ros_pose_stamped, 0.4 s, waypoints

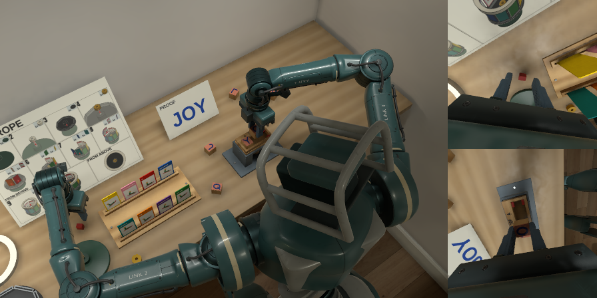R 409 -27 143, -1 0 -100, -98 -21 1, 29. L 374 551 64, 0 -1 -100, -46 -89 1, 42. Base. Camera -296 340 1242, 51 -19 -84, -37 -93 -1
right_pose: {position: {x: 0.4088, y: -0.0267, z: 0.1430}, orientation: {x: 0.779, y: -0.628, z: -0.003, w: 0.004}}
right_gripper: {position: 0.0288}
left_pose: {position: {x: 0.3744, y: 0.5511, z: 0.0638}, orientation: {x: 0.972, y: -0.234, z: 0.002, w: 0.004}}
left_gripper: {position: 0.0419}
base: {forward: 0.0000, left: 0.0000, turn_left: 0.000}

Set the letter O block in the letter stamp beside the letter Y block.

right_pose: {position: {x: 0.4087, y: -0.0267, z: 0.1370}, orientation: {x: 0.781, y: -0.624, z: -0.003, w: 0.004}}
right_gripper: {position: 0.0008}
base: {forward: -0.0002, left: -0.0001, turn_left: 0.000}
